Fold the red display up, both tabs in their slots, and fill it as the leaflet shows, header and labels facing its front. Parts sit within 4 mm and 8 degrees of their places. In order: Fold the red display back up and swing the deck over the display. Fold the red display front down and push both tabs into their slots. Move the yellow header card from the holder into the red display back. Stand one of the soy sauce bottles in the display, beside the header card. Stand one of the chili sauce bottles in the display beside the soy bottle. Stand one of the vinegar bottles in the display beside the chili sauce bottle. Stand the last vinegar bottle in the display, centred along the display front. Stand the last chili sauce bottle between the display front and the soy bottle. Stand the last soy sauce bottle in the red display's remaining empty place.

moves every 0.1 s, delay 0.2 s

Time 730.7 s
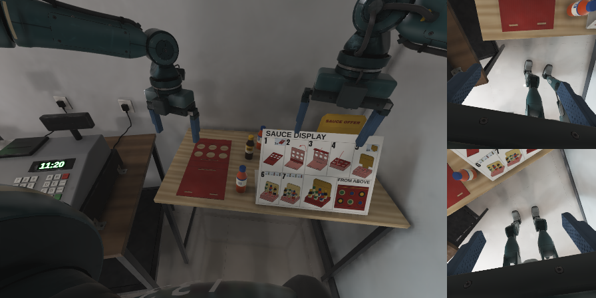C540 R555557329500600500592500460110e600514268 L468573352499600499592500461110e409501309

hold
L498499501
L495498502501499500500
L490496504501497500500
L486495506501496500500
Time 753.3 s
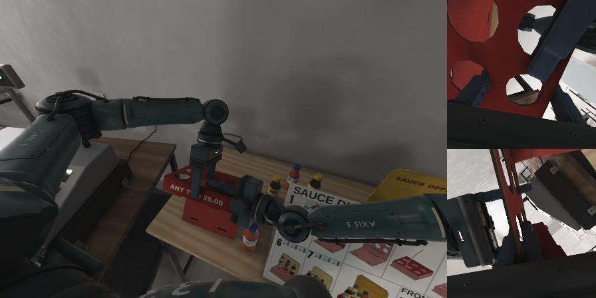C540 R491596327418513555482587453011e598550276 L484602328483587454469451418078e424546329

R498502499
hold
R505501494
R517498485 L500500501500499500500
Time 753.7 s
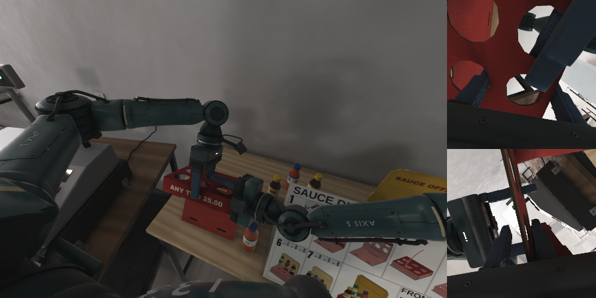C540 R491596328418513556482587454030e598550276 L484603328483588455469452418078e423546329

R527496478
R532495475
R531501473498502498500 L500501502
R527512469494505496500
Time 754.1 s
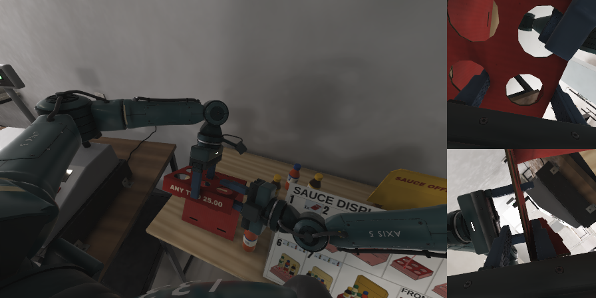C540 R499595322418512556481587454030e604549271 L484603328483587454469451418078e423546329

R518523468491509493489
R509533471489512491500e497500504
R502539478488514489480e488514511
R498542483487514489500e483523514
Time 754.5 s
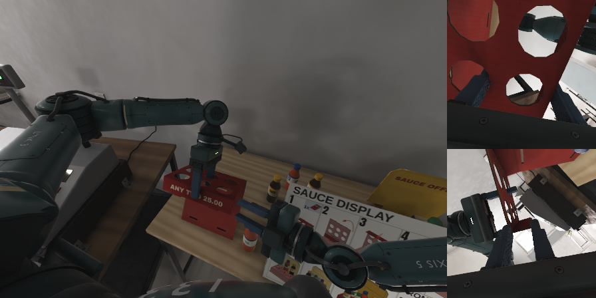C540 R509600310425523562483584448022e612545264 L484603328484587454470451418078e423546329

R495546490487516489500e470526522 L502506505503500500500
R491553496486519487500e456530529 L505517512508500499500
R486557503486520486500 L507528517512500497500e503502501
R483556510487520487500 L507533517514501496500e501504500
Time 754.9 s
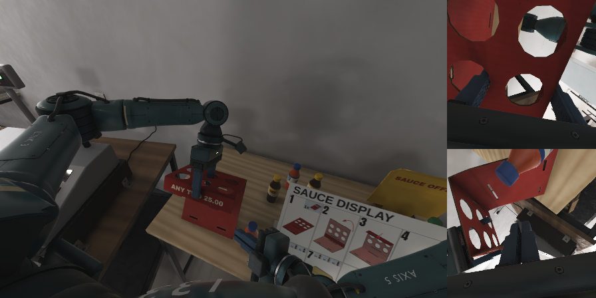C540 R508619304446546571482576438003e605554270 L485604330484589457470454417078e423546329

R481553516489519488500 L506534515513501495500
R479549520490517489500 L506535513512500495500
R482542520492513492500 L505536512512500495500
R488533519496508496500 L504536510513500496500
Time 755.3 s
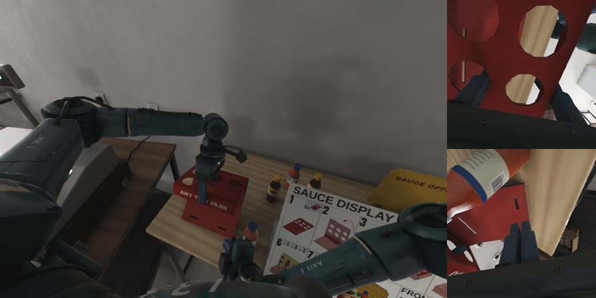C540 R500642308477565572477568431003e582568280 L487618337490596474468472410078e424549329

R495525514498503498500 L504535507513500496500
R499518507 L503534505511500496500
R500511502 L502526503508500496500
L501513502
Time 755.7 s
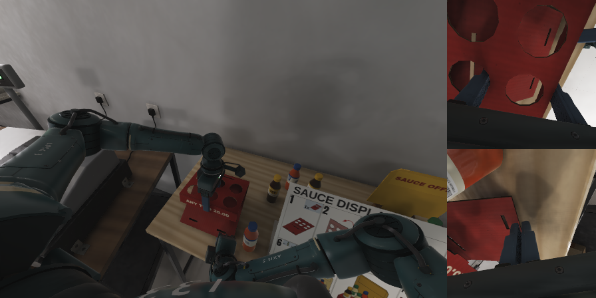C540 R495655315488571570474565429003e567576280 L489633341496600492467491406078e423555328

hold
hold
hold
R500505501 L497502495
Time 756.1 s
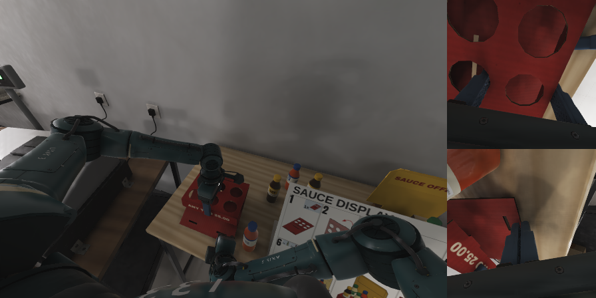C540 R495655316489570570474566430001e567577280 L489639342498600497467496406078e423558327

R500503501 L496505491499500499500
L497510493
R500503501 L499514497
L498517493
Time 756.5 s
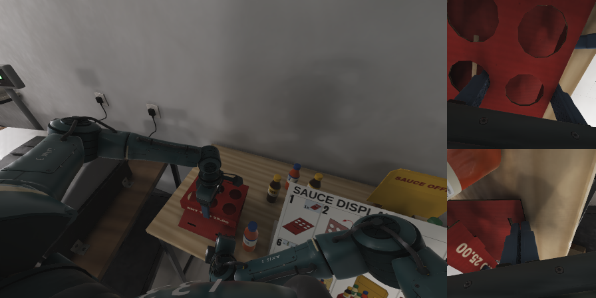C540 R495655315489571570474566429002e567577280 L488639340499600497467497406078e421558327

L496516488e502503500
L495517483e500504499
L495518480
L495520478
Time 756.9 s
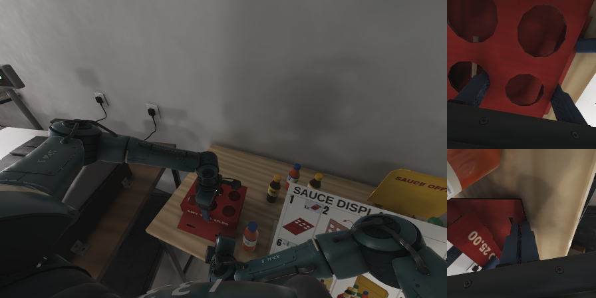C540 R495655315489571570474566429003e567577280 L488644340500600500469500405078e421559326

L496519480496504502500
L498512488
hold
L501502496499502500500
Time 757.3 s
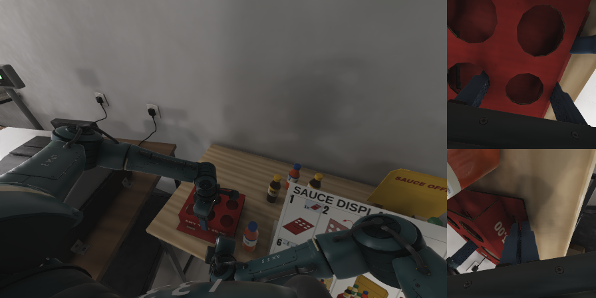C540 R495655315489571569474565429003e567577280 L486651334499600498468498405078e421562325

hold
hold
L501504497
L501506497
L501508497
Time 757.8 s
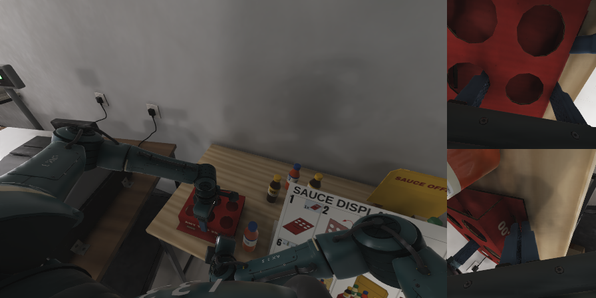C540 R495655315489571569474565429003e567577280 L486651334499600498468498405078e421563325

L501510496
L501509496501502499500
hold
hold
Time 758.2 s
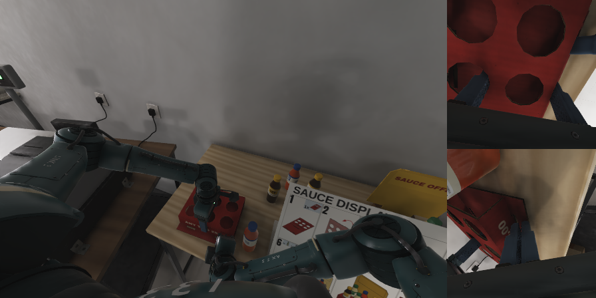C540 R495655315489571569474565429003e567577280 L486652334499600496468496405078e421563325

L501508496502502499500
L501509496503502498500
hold
L501508496
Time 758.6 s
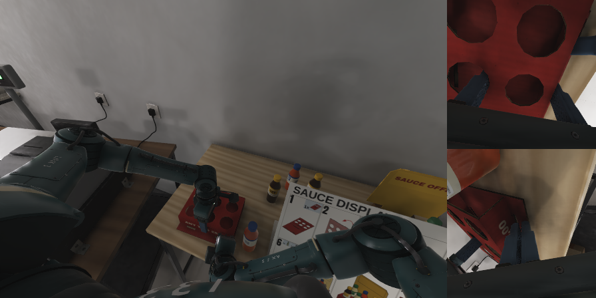C540 R495655315489571570474565429003e567577280 L486652334499600498468497405078e421563325

hold
hold
L500504496500502500500
L500502495499502500500
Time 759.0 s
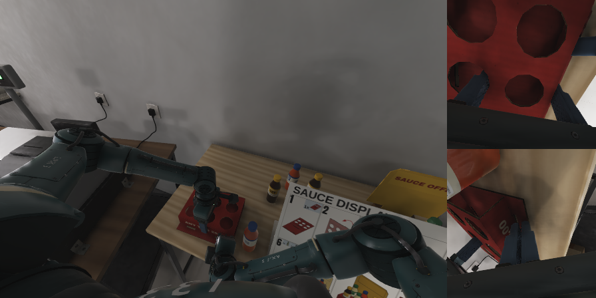C540 R495655315488571570474565429003e567577280 L486653334500600499468499405078e421564325

L500501494
L500501494498502501500
hold
hold
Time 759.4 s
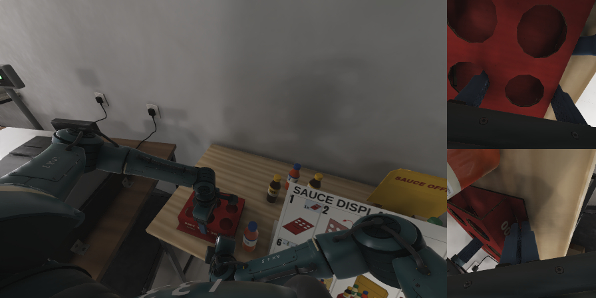C540 R495655315489571569474565429003e567577280 L486653333500600499468499405078e420564325

hold
L501503497499502500500
L501506498500502500500
L501507498500501500500
L501508498499501500500
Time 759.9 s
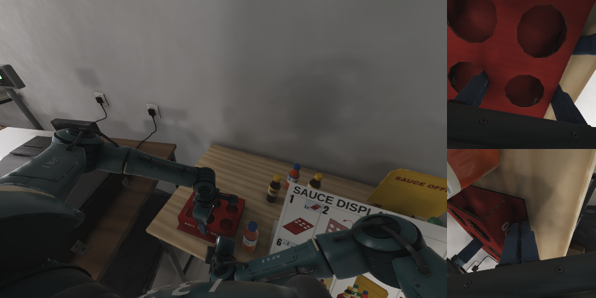C540 R495655315488571569474565429003e567577280 L486653333500600499467499405078e420564325

hold
hold
L501505498
L501503498
L501501498
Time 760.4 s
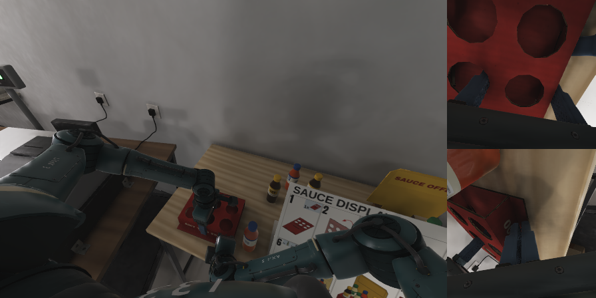C540 R495655315488571570474566429003e567577280 L486653333500600501467501405078e420564325

L501500498
L501499499
hold
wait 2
L501501499498501501500
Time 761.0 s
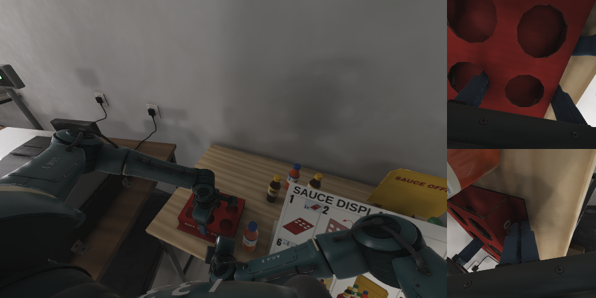C540 R495655315488571569474565429003e567577280 L486653333500600501467501405078e420564324

L501503499497501501500
L501505499496501501500
L501506499
L501506499497501501500
hold
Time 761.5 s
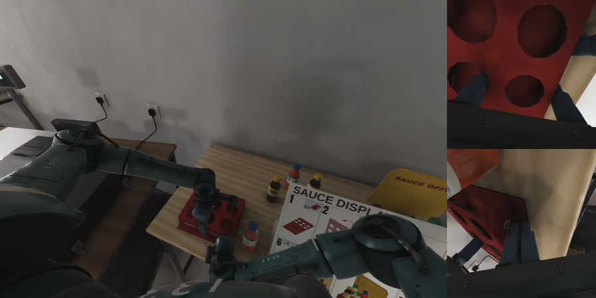C540 R495655315488571570474565429003e567577280 L486653333500600499467499406078e421564325

hold
L502507500
L502509501499501500500
hold
L502510502
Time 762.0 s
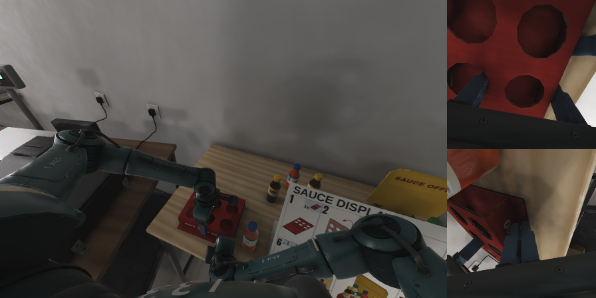C540 R495655315488571570474566429003e567577280 L486654333499600498467498406078e421564325

hold
hold
L502508501503501499500
L502507500504501498500
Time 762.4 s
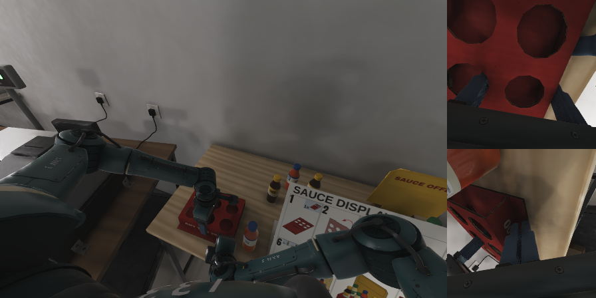C540 R495655316488571570474566429003e567577281 L486654333499600497467497406078e421565325

L502506500
L502505499502501499500
hold
hold
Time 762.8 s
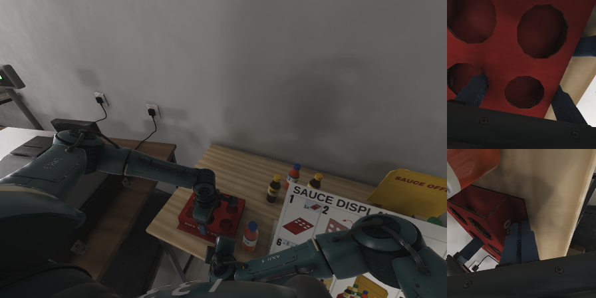C540 R495655315488571570474566429003e567577280 L486654333500600499467499406078e421564325

L501503499500501500500
L501500498498501501500
L501498498496501501500
L501497498496501502500
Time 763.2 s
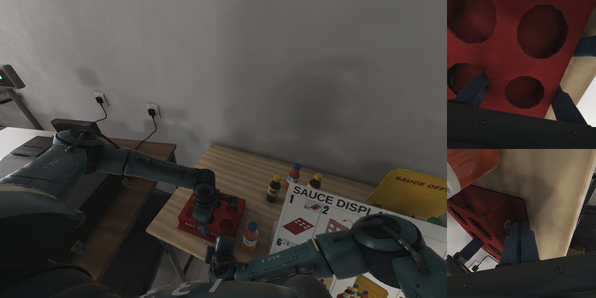C540 R495655315488571570474565429003e567577280 L486654333500600499467499406078e421564325

hold
L501500499498501501500
hold
hold
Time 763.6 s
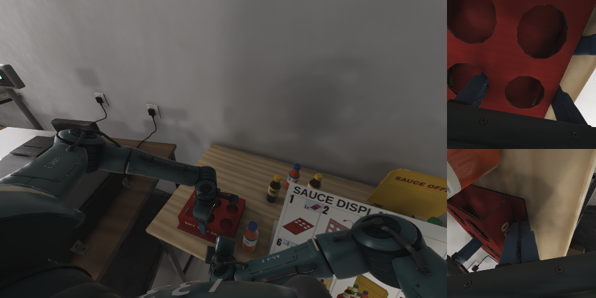C540 R495655315488571570474565429003e567577280 L486653333499600496467496406078e421564325

L501501499500500500500
L501502500
hold
hold
hold
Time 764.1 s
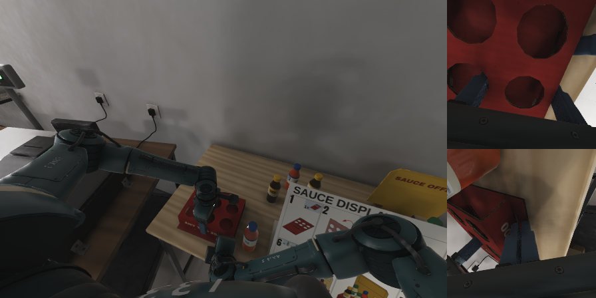C540 R495655315488571570474565429003e567577280 L486653333499600496467496406078e421564325

L501503500500500500500
L501506500501500499500
L501507500501500499500
L501507499e503501501
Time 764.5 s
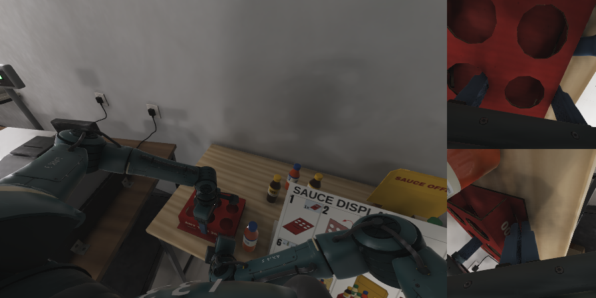C540 R495655315488571570474565429003e567577280 L486653333499600498467498406078e421564325

L501507499e504500502
hold
hold
hold
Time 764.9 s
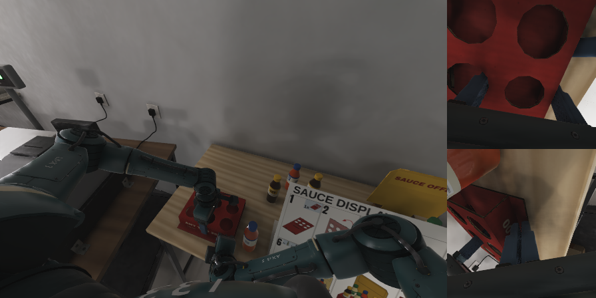C540 R495655316488571570474566429003e567577280 L486654334500600499467499406078e421564325

L501503499
L501500499
L501499499
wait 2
L501501499
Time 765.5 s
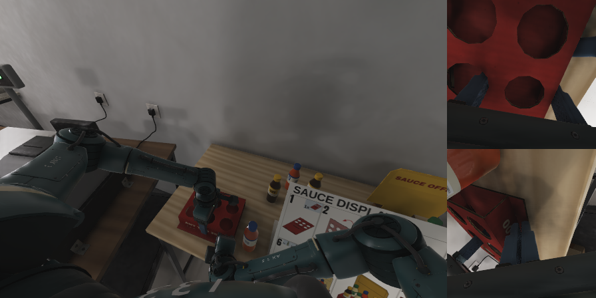C540 R495654315488571570474565429003e567577280 L486654333500600499467499406078e421564325

L501502499500500500516
hold
hold
hold
hold
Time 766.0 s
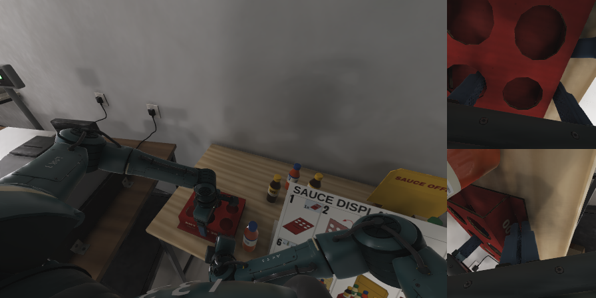C540 R495655315488571570474565429003e567577280 L486654333500600499467499406093e421564325

hold
R502493495 L500488501
R505480488500501501508 L500475501500500500497
R512466485499503504500 L500464501501500499500
R520458487498507507517 L500457501501499499489
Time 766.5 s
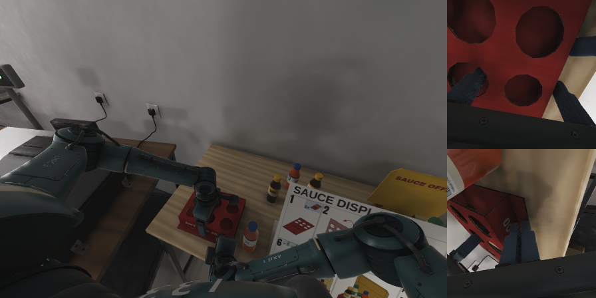C540 R496652313488571569474565429003e567576280 L486651333500600499467499406093e421563325

R530453492496512511500e543481494 L500449501501497498500
R537450496495516515517 L500442501501496498487
R542448497495518517500 L500439500500495498500
R542448497494518517517 L498439500500495497490e486475495
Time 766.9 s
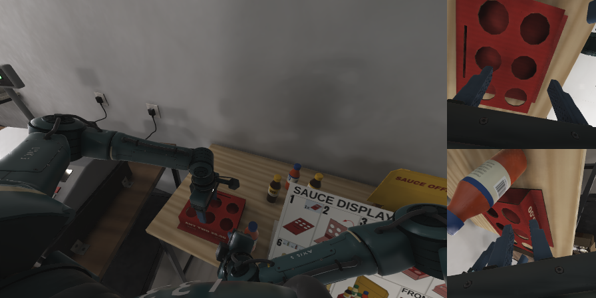C540 R506635309488573568457558430028e580569280 L486631333502600501469501405076e416555324

R542448498494518517500 L488442499500493496500e476476488
R541449498494519517513 L476447498500491495500e466479479
R539454497493522519500 L461460497499490494500
R536461497492526521500 L450472496499489492500
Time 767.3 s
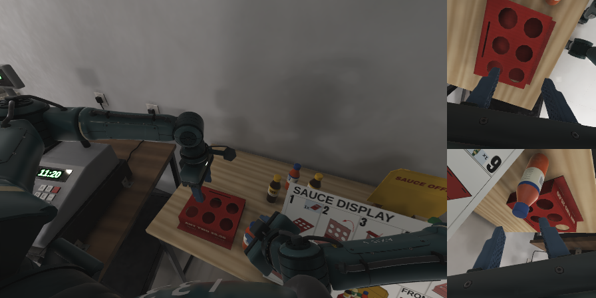C540 R521616308487575565432541439049e602559271 L485609333507600502476503403061e408545321

R530472498491529522500 L444480496499488492500
R523482498491530521500 L442483496500488492500
R519490499490530521500 L442484496499488493500
R516493499490530521503 L442484496498488493500
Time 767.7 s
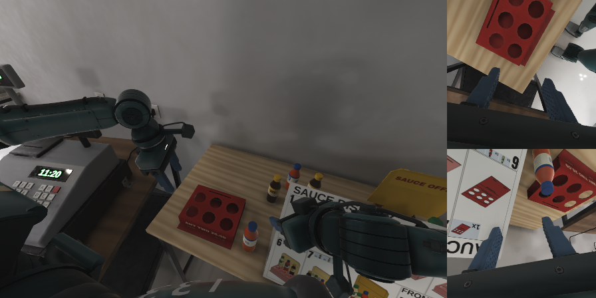C540 R536599307487579560406510467058e617552257 L465594331517598503492504400061e387541302

R516494499490530521500 L442484496498489493500
R515494498491530521500 L443485496498490493500e488506442
R515494498491530521500 L452487496498491495500e493507456
R515494499490530520500 L463491497499493496500e498506470
